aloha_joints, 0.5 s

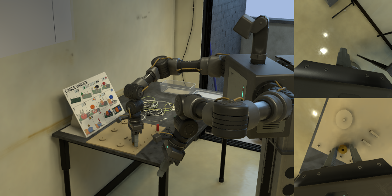R joints 83 37 -107 84 -68 -3 -53, 551 -316 25, 0 1 -100, 19 -98 -1, 40. L joints 104 47 -105 129 -77 -20 -9, 507 291 202, 42 0 -91, 0 -100 0, 0. Torso joints 709. Base. Camera 699 1454 925, -11 -93 -34, -99 12 0
[1.816, 0.814, -1.835, 2.249, -1.337, -0.350, -0.159, 0.00, 1.454, 0.640, -1.869, 1.468, -1.187, -0.055, -0.928, 0.37, 0.709, 0.000, 0.000, 0.000]

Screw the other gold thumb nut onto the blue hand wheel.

[1.817, 0.814, -1.835, 2.249, -1.337, -0.350, -0.159, 0.00, 1.453, 0.640, -1.869, 1.468, -1.187, -0.055, -0.928, 0.00, 0.709, 0.000, 0.000, 0.000]
